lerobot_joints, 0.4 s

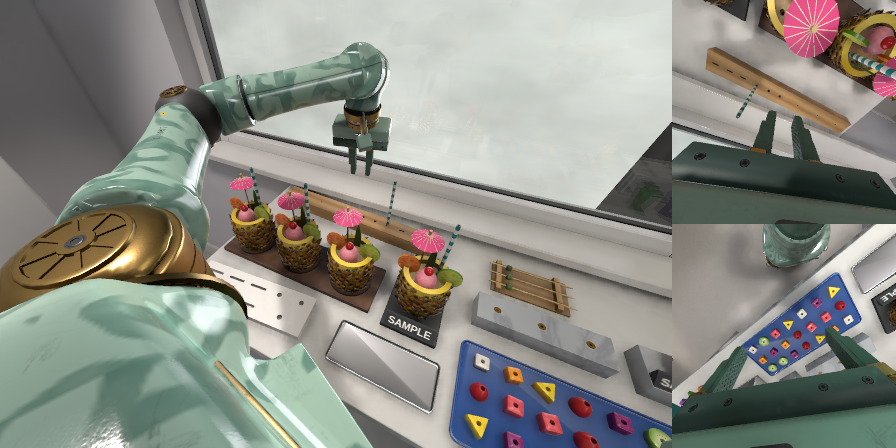R joints 108 45 -94 124 -114 108 -136, 375 -165 251, 0 1 -100, 0 100 1, 110. L joints 98 71 -83 100 120 -115 103, 481 444 260, 17 12 -98, -61 80 -1, 23. Torso joints 366. Base. Head 52 42. Camera 107 65 569, 46 58 -67, 78 -62 0
{"right_j1.pos": 108.4, "right_j2.pos": 45.4, "right_j3.pos": -93.6, "right_j4.pos": 124.4, "right_j5.pos": -114.2, "right_j6.pos": 108.1, "right_j7.pos": -135.9, "right_grip.pos": 100, "left_j1.pos": 98.3, "left_j2.pos": 71.4, "left_j3.pos": -82.8, "left_j4.pos": 99.6, "left_j5.pos": 120.0, "left_j6.pos": -115.2, "left_j7.pos": 102.7, "left_grip.pos": 21, "t1.pos": 366.1, "forward.pos": 0.0, "left.pos": 0.0, "turn_left.pos": 0.0, "pan.pos": 51.6, "tilt.pos": 42.4}

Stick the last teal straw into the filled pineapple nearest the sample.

{"right_j1.pos": 108.4, "right_j2.pos": 45.4, "right_j3.pos": -93.6, "right_j4.pos": 124.5, "right_j5.pos": -114.1, "right_j6.pos": 108.1, "right_j7.pos": -135.9, "right_grip.pos": 100, "left_j1.pos": 93.8, "left_j2.pos": 56.2, "left_j3.pos": -82.1, "left_j4.pos": 80.2, "left_j5.pos": 112.2, "left_j6.pos": -108.8, "left_j7.pos": 95.5, "left_grip.pos": 21, "t1.pos": 366.0, "forward.pos": 0.1, "left.pos": 0.1, "turn_left.pos": 0.0, "pan.pos": 51.5, "tilt.pos": 42.5}
